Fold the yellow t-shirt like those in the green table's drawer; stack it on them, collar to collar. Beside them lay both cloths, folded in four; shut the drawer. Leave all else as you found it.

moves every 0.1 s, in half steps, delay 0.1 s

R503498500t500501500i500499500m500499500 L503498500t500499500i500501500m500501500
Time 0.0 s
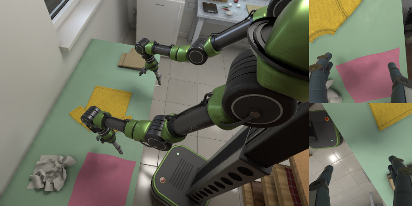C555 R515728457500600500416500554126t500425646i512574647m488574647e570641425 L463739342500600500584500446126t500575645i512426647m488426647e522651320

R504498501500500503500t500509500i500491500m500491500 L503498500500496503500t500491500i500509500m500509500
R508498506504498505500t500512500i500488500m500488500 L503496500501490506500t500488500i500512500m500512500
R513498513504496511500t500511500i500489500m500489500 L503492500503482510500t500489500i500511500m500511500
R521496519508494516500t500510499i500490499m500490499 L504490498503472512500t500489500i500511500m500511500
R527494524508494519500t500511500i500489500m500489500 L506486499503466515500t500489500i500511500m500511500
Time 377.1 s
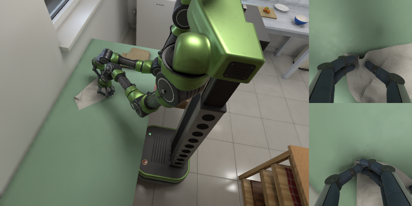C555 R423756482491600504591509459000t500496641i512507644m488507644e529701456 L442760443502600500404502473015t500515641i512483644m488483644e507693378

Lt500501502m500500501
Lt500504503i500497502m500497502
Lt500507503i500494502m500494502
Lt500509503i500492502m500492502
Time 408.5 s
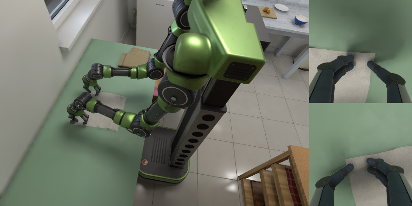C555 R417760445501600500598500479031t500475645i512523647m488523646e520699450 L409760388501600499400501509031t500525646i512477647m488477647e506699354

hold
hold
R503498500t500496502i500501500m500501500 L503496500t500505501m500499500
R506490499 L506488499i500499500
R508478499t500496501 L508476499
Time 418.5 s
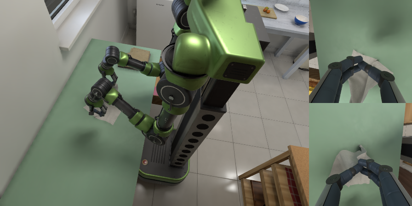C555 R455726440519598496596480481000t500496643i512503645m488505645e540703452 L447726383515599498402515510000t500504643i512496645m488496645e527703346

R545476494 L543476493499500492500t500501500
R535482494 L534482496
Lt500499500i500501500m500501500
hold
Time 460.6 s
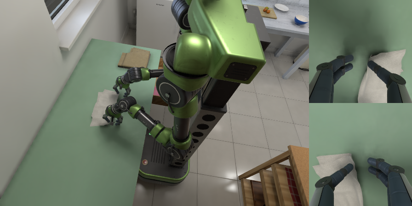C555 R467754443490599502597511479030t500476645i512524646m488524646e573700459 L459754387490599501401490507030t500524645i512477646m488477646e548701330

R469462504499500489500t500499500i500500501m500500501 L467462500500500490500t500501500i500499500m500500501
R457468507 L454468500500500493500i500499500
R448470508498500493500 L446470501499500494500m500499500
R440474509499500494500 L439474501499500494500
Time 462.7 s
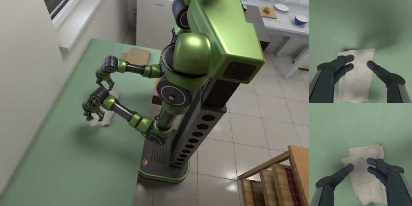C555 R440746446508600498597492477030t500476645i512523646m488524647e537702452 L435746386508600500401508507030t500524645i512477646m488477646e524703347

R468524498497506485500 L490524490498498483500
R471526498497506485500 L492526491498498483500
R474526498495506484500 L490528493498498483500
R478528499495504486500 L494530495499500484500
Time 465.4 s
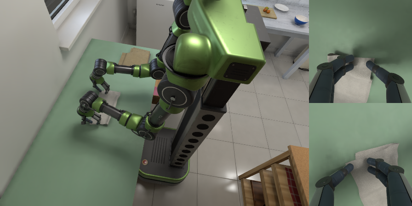C555 R435758449522597493593477473032t500475646i512523646m488524647e526700452 L430759387523597499403523506028t500522645i512477646m488477646e513701352

R519506515 L496506515t500509502
R517506513t500498501 L496506515t500509502
R517506513 L497506513t500509502
R516506512t500499501 L497506513
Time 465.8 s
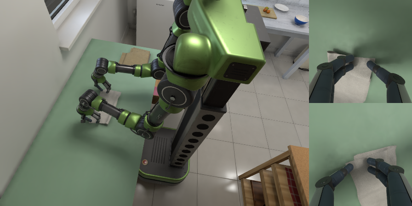C555 R437758451522597493593477473032t500475646i512523646m488524647e527701452 L429758390523597499403523506030t500524645i512477646m488477646e511701353

R515506509
R515506507 L498506509t500509502
R515506504 L498506506
R513508503t500499500 L498506503
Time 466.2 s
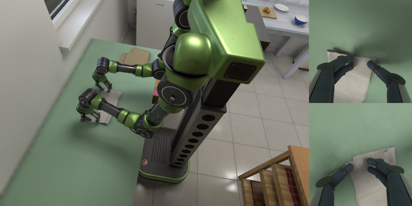C555 R438758452522597493593477473032t500475646i512523646m488524647e529701452 L428758391523597499403523506030t500525645i512477646m488477646e510700354

hold
Rt500501500 Lt500508502
hold
R507506500 Lt500507502
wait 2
R507492500 L503498500
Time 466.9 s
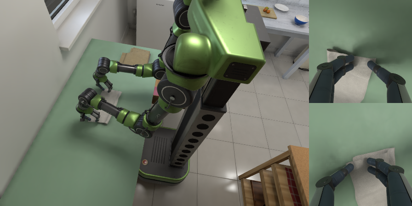C555 R439758452522597493593477473031t500476646i512523646m488524647e529701452 L428758391523597499403523506031t500525646i512477646m488477646e510700354

R508476499t500495500i500504500m500504499 L504486498t500512502i500495500m500495500
R505466496500506500500t500485500i500513500m500512499 L504472495500498500500t500516501i500492500m500492500
R503462492502514504500t500479500i500521501m500520500 L505458491500496503500t500514500i500493500
R505468486504522505500t500475499i500526500m500526500 L507450480500492507500t500502499
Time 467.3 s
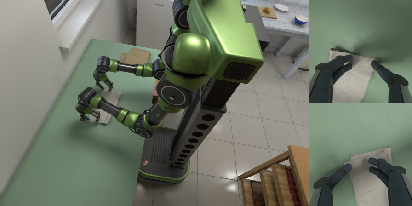C555 R440754452522597493593477470052t500464646i512533647m488533646e530702452 L428755391523597499403523505050t500538647i512471646m488471646e511700353

R508474483505528506500t500477500i500525500m500525500 L513450470499488512500t500494499
R507480478505530509500 L516454459500484513500t500492499
R505482476505532509500t500492500 L517458452499484514500
R507486475505532509500 L516460449499484514500
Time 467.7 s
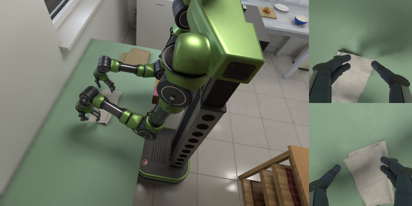C555 R440751449517598493588482455098t500442646i512557647m488557647e532702452 L430748385517599501401517498046t500533646i512470646m488469646e516702350

R508486473504532508500 L517462448499484514500
R508488473504532508500 L519466446499484514500
R509488472505532509500 L517468445499484512500
R508490470507530508500 L515474444499484512500
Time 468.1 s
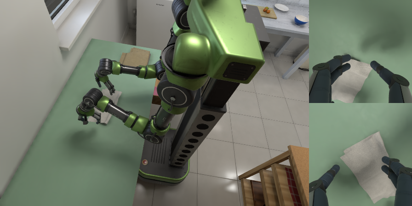C555 R441749445511599493579487440099t500441646i512558647m488557647e534702451 L432742377509600501401509489046t500532646i512469646m488469646e523703347

R508490470507530508500 L514478443498486509500
R505492471505530506500 L514482443498486506500
R506494472505532506500 L514484443498486506500
R505498474504532505500 L513486444498488506500
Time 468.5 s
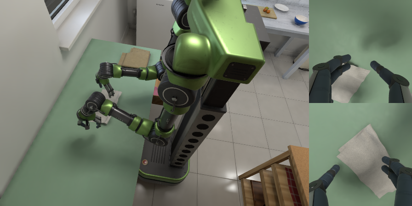C555 R442748440506600495568492427099t500441646i512558647m488557647e534702450 L434739368504600501402505481046t500532646i512469646m488469646e528703345

R506500472503532502500 L511488450499488504500
R506502472503532502500 L509490459499492504500
R506502472503532502500 L508494470499494502500
R506504472502534501500 L506496482499496502500
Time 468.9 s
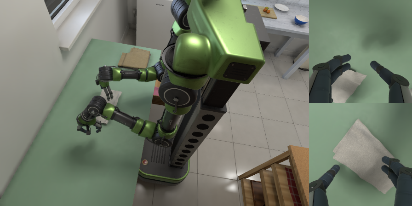C555 R443748436503600496554495416099t500441646i512558647m488557647e533702448 L435737361502600501403502476046t500532646i512469646m488469646e532703343

R506504472502534501500
R505504471503534500500 L502498497
R506504472504532501500
R506504472504532501500
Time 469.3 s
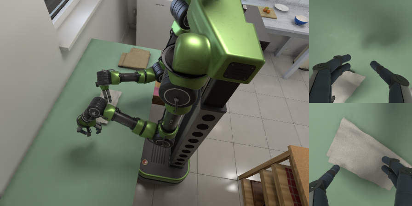C555 R443749431502600497538496407099t500441646i512558647m488557647e530701446 L435737359502600501403502475046t500532646i512469646m488469646e533703343

R506504472503532502500
R505504471502532501500
R505506471502532501500
R504506472502532501500
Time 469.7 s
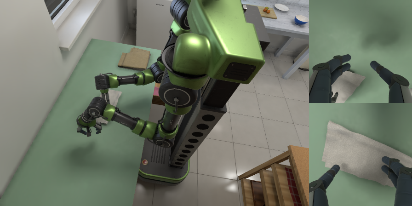C555 R444750426500600498521498402099t500441646i512558647m488557647e527700444 L435737359502600501403502475046t500532646i512469646m488469646e533703343

R502508474502532501500
R503514477503530500500
R500520480500528500500
R499524484500522500500
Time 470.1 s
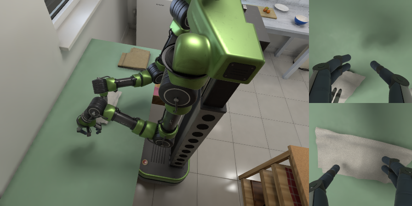C555 R444752422500600500504500400099t500441646i512558647m488557647e523699441 L435737359502600501403502475046t500532646i512469646m488469646e533703343

R501522488500518500500
R502514494
hold
hold
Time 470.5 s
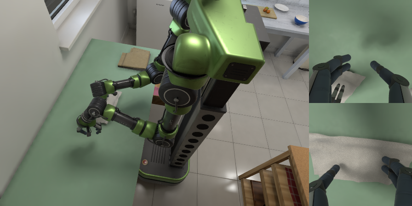C555 R444755421500600500496500400099t500441646i512558647m488557647e521699440 L435737359502600501403502475046t500532646i512469646m488469646e533703343

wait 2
R500504500
R500508500
R500516500
R500520500
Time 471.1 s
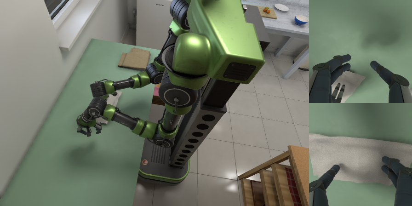C555 R444756421500600500496500400099t500441646i512558647m488557647e521698440 L435737359502600501403502475046t500532646i512469646m488469646e533703343

R499522502
R499520502
R500516503
R502512501
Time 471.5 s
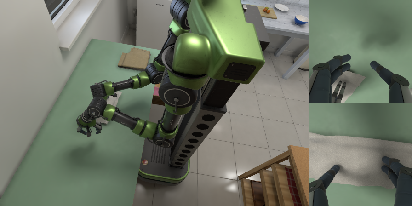C555 R443759421500600500496500400099t500441646i512558647m488557647e521698440 L435737359502600501403502475046t500532646i512469646m488469646e533703343

hold
hold
R502504501500494500500
R501504498500488500500
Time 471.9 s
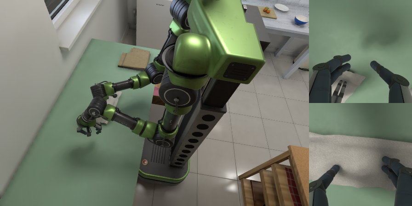C555 R443760421500600499496499400100t500441646i512558647m488558646e521698440 L435737359502600501403502475046t500532646i512469646m488469646e533703343

R500504497500480500500
R500504497500474500500
R501504496500470500500m500501500
R501504496500466500500
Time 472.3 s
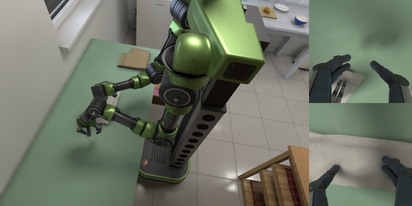C555 R443760421500600499506499400101t500441645i512558647m488558646e522699440 L435737359502600501403502475046t500532646i512469646m488469646e533703343

R501504496500466500500
R498504496500464500500
R498504496500464500500i500499500
R500504497500464500500t500501500
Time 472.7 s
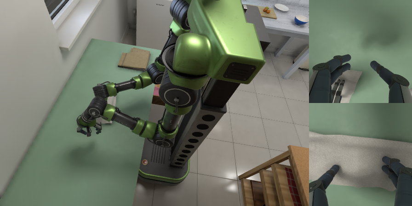C555 R442760420500600499524499403101t500440645i512559647m488558646e524699441 L435737359502600501403502475046t500532646i512469646m488469646e533703343

R501504496500466500500
R501502496500466500500
R501502496500466500500
R499504494502466501500
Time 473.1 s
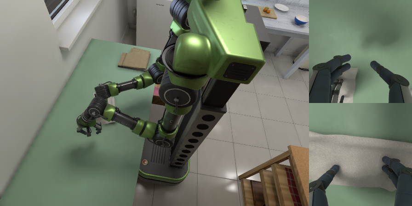C555 R442760419500600499541499409101t500441645i512558646m488558646e526700442 L435737359502600501403502475046t500532646i512469646m488469646e532703343

R499504494502466501500
R500504497500466500500
R500504497500464500500
R500502497500464500500m500499501
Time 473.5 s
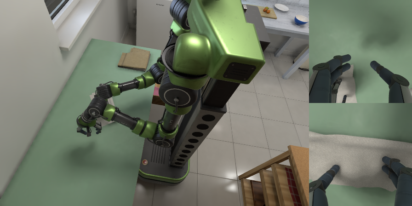C555 R441760418500600499557499418101t500441645i512558646m488559646e528701443 L435737359502600501403502475046t500532646i512469646m488469646e533703343

R501502496502464501500
R501502496502466501500
R501504496502466501500i500499501
R500504497500466500500
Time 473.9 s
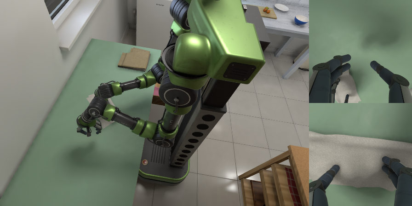C555 R440760417500600499572499430100t500441645i512558646m488558647e530701444 L435737359502600501403502475046t500532646i512469646m488469646e532703343

R500504497502466501500
R500504497502466501500i500499500m500499500
R500504497502466501500
R500504497502466501500
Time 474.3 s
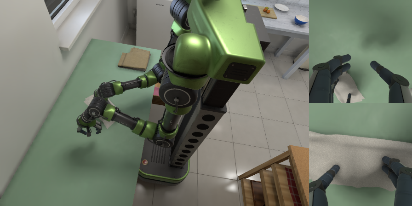C555 R440760416500600499583499444100t500441645i512558647m488558647e532701445 L435737359502600501403502475046t500532646i512469646m488469646e533703343

R500504497502466501500
R500504497502464501500
R500504497502464501500
R500504497502464501500
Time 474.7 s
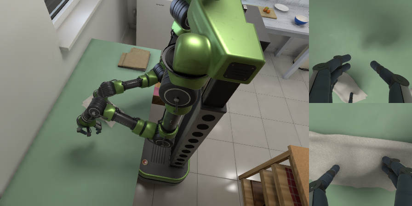C555 R439760415501600500592499460100t500441645i512558647m488558647e533702446 L435737359502600501403502475046t500532646i512469646m488469646e532703343

R500504497502466501500
R500504497502466501500
R501504498502466501500
R500504497499466502500t500500501
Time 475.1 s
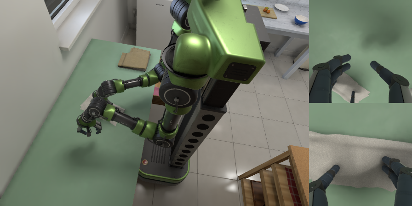C555 R439760415501600500598499478100t500441645i512558647m488558647e534702447 L435737359502600501403502475046t500532646i512469646m488469646e532703343

R500504497499466502500
R500504497499466502500
R500504497500470500500t500501500i500498500
R501504498500478500500t500501500
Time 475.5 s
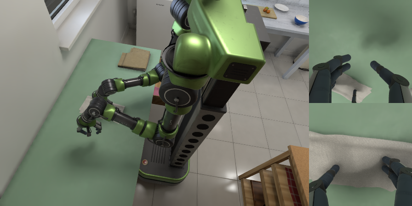C555 R438760414500600500600500496101t500440646i512558647m488558647e535702447 L435737359502600501403502475046t500532646i512469646m488469646e532703343

Rt500504501i500496501m500496501
Rt500508501i500493501m500493501
R502504501502496501500t500507501i500494501
Rt500504500i500496500m500495500
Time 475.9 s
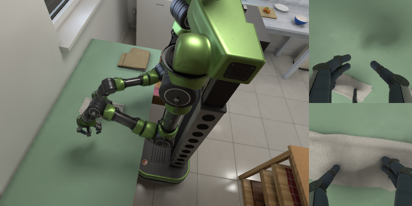C555 R438760414500600500600500503095t500444646i512556647m488556647e535702448 L435737359502600501403502475046t500532646i512469646m488469646e532703343

Ri500497500
hold
R503504502500500500500
Rt500500499m500498500
R503500502i500499500
R502498501
R502494501i500498500
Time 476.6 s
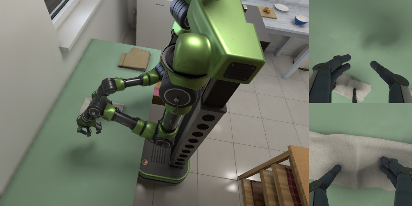C555 R438760414501600500600499504091t500445645i512554647m488553646e535702448 L435737359502600501403502475046t500532646i512469646m488469646e532703343

R502492501m500498500
R502490501t500501500
R502488501t500506500i500495500m500494500
R502488501t500504500i500497500m500497500
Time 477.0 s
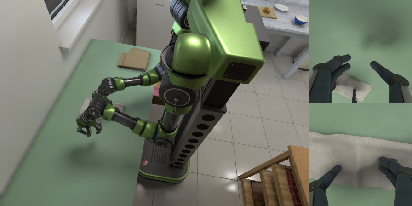C555 R438759414500600500600500504088t500447645i512551647m488551646e536702448 L435737359502600501403502475046t500532646i512469646m488469646e533703343

R503484502500502500500t500506500i500495500m500495500 L502502504500502500500
R502480504500504500500t500506500i500495500m500495500 L502504514500504500500
R502478507500506500500t500513500i500488500m500488500 L502508527500508500500
R503480510500506500500t500513500i500488500m500488500 L501510541500510500500
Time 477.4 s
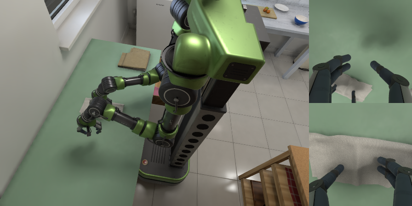C555 R438756414500600500600500502072t500455645i512545647m488544646e536702448 L435738361502600501403502476046t500532646i512469646m488469646e532703343

R503484512500508500500t500512500i500488500m500488500 L501512551500514500500
R503488515500508500500t500503500i500498500m500498500 L502514557500514500500
R505492519500510497500t500510498i500492499m500492499 L502516557500516500500
R505492519500510497500t500501500i500499500m500499500 L502518557500516500500
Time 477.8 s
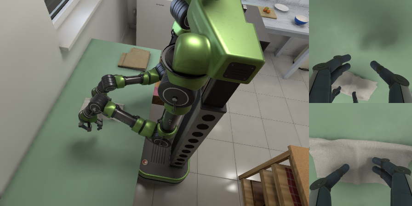C555 R439754417501600500600499498053t500466645i512535647m488535646e536702448 L435740369502600500401502484046t500532646i512469646m488469646e531703344

R506492522500510500500t500509499i500493499m500493499 L503518558500516500500
R506492522500510500500t500499501i500498500m500499500 L503518558500516500500
R506494525500510500500t500505500i500495500m500495500 L503516558502514501500
R505494526500510500500t500497501i500500501m500500501 L503516558502514501500
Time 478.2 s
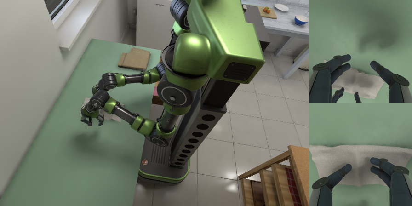C555 R439753420501600500600499492043t500470645i512530646m488530646e537702449 L435743378502600500400502493046t500532646i512469646m488469646e529703345

R505496526500510500500 L503516558502516501500
R505496524500508500500 L505518556500516500500
R504496521501508498500m500501500 L503518555500516500500
R504496518 L505520556500514500500
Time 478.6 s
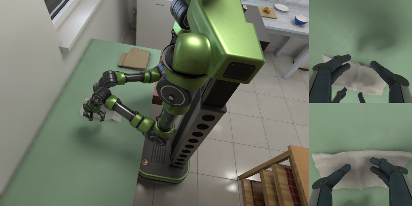C555 R440752424502600500599498487045t500468646i512531647m488530647e538703449 L436746388502600500400502501046t500532646i512469646m488469646e527703346

L505520556500514500500
R502498507500502500500 L505522556502514501500
L505520552502514501500
L505518549503512500500
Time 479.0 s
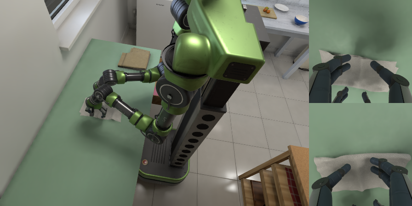C555 R440752426502600500599498486046t500468646i512531647m488531647e538703450 L436750396502600500400502509046t500532646i512469646m488469646e525703348

L506514542501510498500
L504512534500508500500
L504508521500506500500
hold
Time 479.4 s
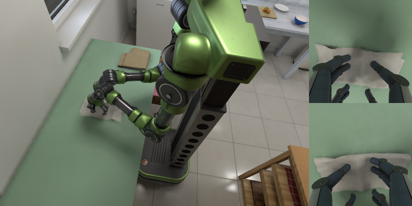C555 R440752426502600500599498485046t500468646i512531647m488531647e538703450 L437752402502600500401502514046t500532646i512469646m488469646e523703350

L502500504
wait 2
R503504500 L501504498
R503510500 L501510498
R504516498 L504516498
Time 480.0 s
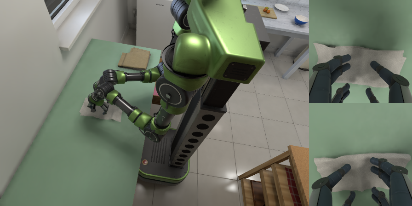C555 R440752426502600500599498485046t500468646i512531647m488531647e538703450 L437752403502600500401502515046t500532646i512469646m488469646e523703350

R504522498 L504522498
R504526498 L504526498
R504528498 L504528498
R504526498 L504526498
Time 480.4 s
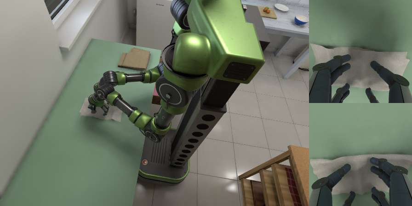C555 R440756425502600500599498485046t500468646i512531647m488531647e539703450 L437756403502600500401502514046t500532646i512469646m488469646e523703350

R504524498 L504522498
R504518498 L504518498
R503514500 L504514498
hold
